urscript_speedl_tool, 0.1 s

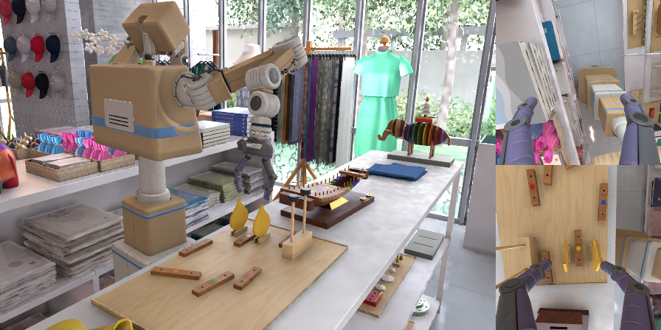R 15 348 1059, -12 98 -14, -78 -1 63, 76, tips 0 -50 146, 0 43 147. L -306 243 1881, 0 100 0, 73 0 -69, 126, tips 0 75 146, 0 -74 147. Base. Camera 498, 0 25 97, 100 -1 0

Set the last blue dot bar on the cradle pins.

speedl(in_tool([0.183, 0.049, 0.112, 0.00, 0.00, 0.00]), a=5) # right
rq_move(136) # right
set_thumb([0.000, 0.032, 0.000]) # right
set_index([0.000, -0.037, 0.000]) # right
speedl(in_tool([0.000, 0.000, 0.000, 0.00, 0.00, 0.00]), a=5) # left
rq_move(0) # left
set_thumb([0.000, 0.000, 0.000]) # left
set_index([0.000, 0.000, 0.000]) # left
set_base([0.000, 0.000, 0.00])
